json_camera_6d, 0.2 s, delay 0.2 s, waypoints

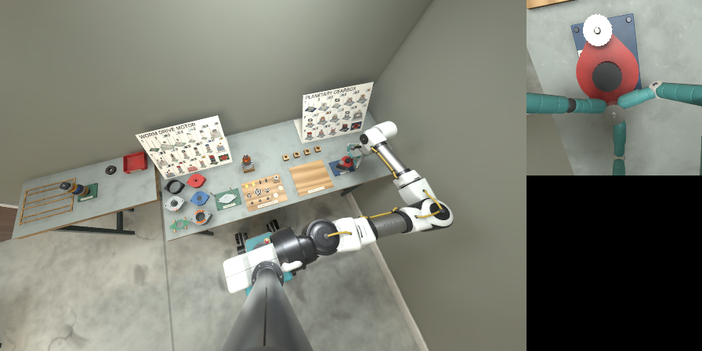R 530 -87 1041, 1 36 93, 40 -86 32, 20, tips 0 -16 166, 16 2 167, -10 13 166. Base. Camera 1009, -1 -36 -93
{"arm": {"position": [0.530, -0.087, 1.041], "rotation": [-0.917, -0.369, 0.151, 0.398, -0.858, 0.324], "gripper": 0.020, "thumb": [0.000, -0.016, 0.166], "index": [0.016, 0.002, 0.167], "middle": [-0.010, 0.013, 0.166]}, "base": [0.000, 0.000, 0.000]}

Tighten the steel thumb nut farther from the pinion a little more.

{"arm": {"position": [0.531, -0.087, 1.040], "rotation": [-0.914, -0.376, 0.152, 0.406, -0.854, 0.325], "gripper": 0.026, "thumb": [0.000, -0.020, 0.165], "index": [0.018, 0.005, 0.166], "middle": [-0.013, 0.014, 0.166]}, "base": [0.000, 0.000, 0.000]}
